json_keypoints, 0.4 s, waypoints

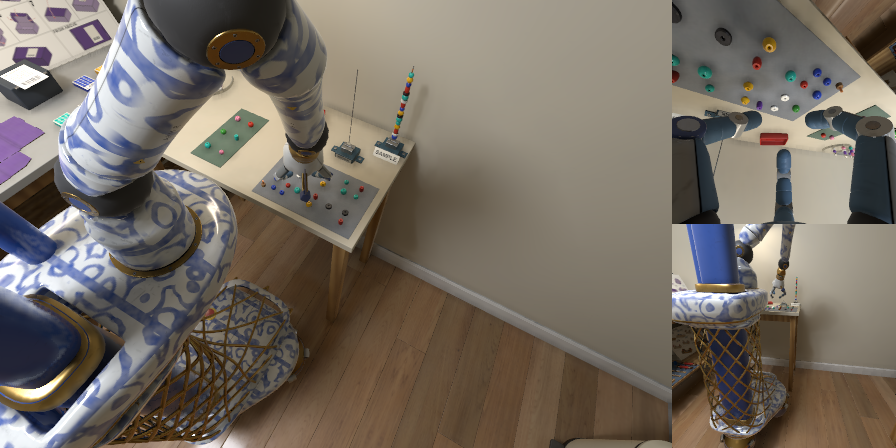R 400 -100 884, 39 32 -86, -12 95 29, 53, tips 0 -35 137, 30 17 136, -30 17 136. Base. Camera -61 -405 1479, 50 21 -84, 47 -88 6
{"arm": {"points": [353.2, -137.6, 987.3, 404.5, -134.4, 872.9, 395.6, -65.1, 894.2], "thumb": [0.0, -35.2, 137.1], "index": [29.7, 16.9, 136.2], "middle": [-29.8, 16.9, 136.2]}, "base": [0.0, 0.0, 0.000]}

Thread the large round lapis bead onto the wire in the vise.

{"arm": {"points": [364.5, -99.0, 977.0, 397.9, -100.4, 858.9, 402.7, -50.5, 870.9], "thumb": [0.0, -26.6, 133.0], "index": [18.7, 10.6, 133.0], "middle": [-18.7, 11.1, 133.0]}, "base": [-0.1, 0.0, 0.000]}
